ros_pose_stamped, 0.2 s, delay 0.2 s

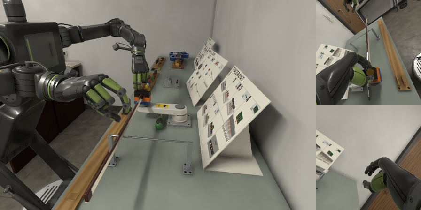R 539 -363 270, 72 -8 -69, 68 -9 72, 20, tips 15 29 124, 23 64 125, 7 65 125, -10 40 66, -22 39 59. L 463 102 167, 0 0 -100, -31 95 0, 17, tips 15 -32 124, 24 -64 125, 6 -63 125, -10 -43 56, -22 -42 51. Base. Camera 674 -736 470, -12 90 -42, 99 14 1
right_pose: {position: {x: 0.5393, y: -0.3626, z: 0.2700}, orientation: {x: 0.688, y: 0.609, z: 0.264, w: 0.293}}
right_gripper: {position: 0.0201}
right_thumb: {thumb_x: 0.0149, thumb_y: 0.0292, thumb_z: 0.1238}
right_index: {index_x: 0.0234, index_y: 0.0639, index_z: 0.1251}
right_middle: {middle_x: 0.0067, middle_y: 0.0648, middle_z: 0.1249}
right_ring: {ring_x: -0.0097, ring_y: 0.0403, ring_z: 0.0659}
right_little: {little_x: -0.0217, little_y: 0.0394, little_z: 0.0593}
left_pose: {position: {x: 0.4629, y: 0.1016, z: 0.1671}, orientation: {x: -0.155, y: 0.988, z: 0.002, w: 0.000}}
left_gripper: {position: 0.0168}
left_thumb: {thumb_x: 0.0153, thumb_y: -0.0315, thumb_z: 0.1240}
left_index: {index_x: 0.0239, index_y: -0.0636, index_z: 0.1251}
left_middle: {middle_x: 0.0065, middle_y: -0.0629, middle_z: 0.1250}
left_ring: {ring_x: -0.0105, ring_y: -0.0426, ring_z: 0.0559}
left_little: {little_x: -0.0219, little_y: -0.0417, little_z: 0.0509}
base: {forward: 0.0000, left: 0.0000, turn_left: 0.000}

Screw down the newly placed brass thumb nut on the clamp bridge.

right_pose: {position: {x: 0.5397, y: -0.3631, z: 0.2696}, orientation: {x: 0.688, y: 0.609, z: 0.263, w: 0.293}}
right_thumb: {thumb_x: 0.0151, thumb_y: 0.0292, thumb_z: 0.1237}
right_index: {index_x: 0.0234, index_y: 0.0632, index_z: 0.1251}
right_ring: {ring_x: -0.0097, ring_y: 0.0404, ring_z: 0.0660}
right_little: {little_x: -0.0216, little_y: 0.0394, little_z: 0.0593}
left_pose: {position: {x: 0.4635, y: 0.1015, z: 0.1671}, orientation: {x: 0.245, y: 0.970, z: -0.001, w: 0.000}}
left_gripper: {position: 0.0018}
left_thumb: {thumb_x: 0.0156, thumb_y: -0.0459, thumb_z: 0.1196}
left_index: {index_x: 0.0226, index_y: -0.0558, index_z: 0.1228}
left_middle: {middle_x: 0.0063, middle_y: -0.0569, middle_z: 0.1226}
left_ring: {ring_x: -0.0107, ring_y: -0.0429, ring_z: 0.0555}
left_little: {little_x: -0.0215, little_y: -0.0417, little_z: 0.0509}
base: {forward: 0.0001, left: -0.0001, turn_left: 0.000}
